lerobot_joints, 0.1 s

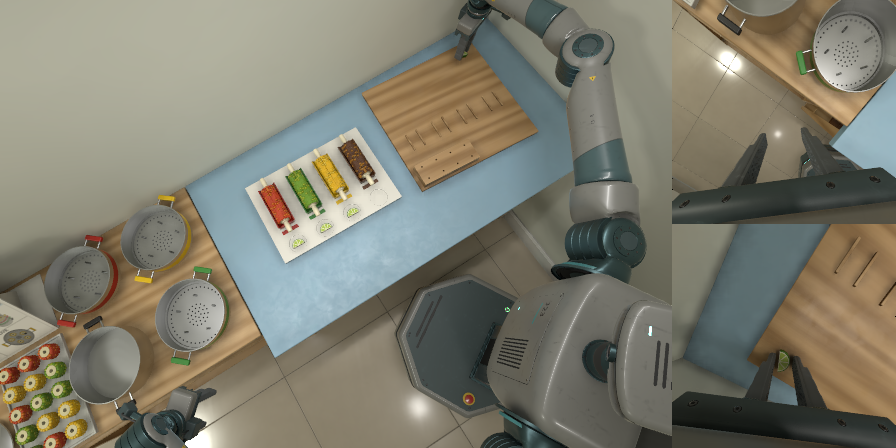R joints 103 67 -121 44 -73 80 164, 552 -797 29, 0 0 -100, 17 99 0, 31. L joints 88 53 -71 70 -98 106 30, 680 501 141, 0 1 -100, 24 -97 -1, 62. Torso joints 616. Base. Camera 443 135 1086, 18 -19 -96, -88 -48 -7
{"right_j1.pos": 102.5, "right_j2.pos": 67.1, "right_j3.pos": -120.6, "right_j4.pos": 44.1, "right_j5.pos": -72.7, "right_j6.pos": 80.4, "right_j7.pos": 163.9, "right_grip.pos": 24, "left_j1.pos": 87.9, "left_j2.pos": 52.6, "left_j3.pos": -70.5, "left_j4.pos": 70.5, "left_j5.pos": -97.8, "left_j6.pos": 106.1, "left_j7.pos": 30.3, "left_grip.pos": 49, "t1.pos": 616.0, "forward.pos": 0.0, "left.pos": 0.0, "turn_left.pos": 0.0}

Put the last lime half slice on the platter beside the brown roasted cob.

{"right_j1.pos": 102.7, "right_j2.pos": 67.4, "right_j3.pos": -120.5, "right_j4.pos": 44.6, "right_j5.pos": -72.8, "right_j6.pos": 80.3, "right_j7.pos": 164.2, "right_grip.pos": 23, "left_j1.pos": 87.9, "left_j2.pos": 52.6, "left_j3.pos": -70.5, "left_j4.pos": 70.5, "left_j5.pos": -97.8, "left_j6.pos": 106.1, "left_j7.pos": 30.3, "left_grip.pos": 49, "t1.pos": 616.0, "forward.pos": 0.0, "left.pos": 0.0, "turn_left.pos": 0.0}
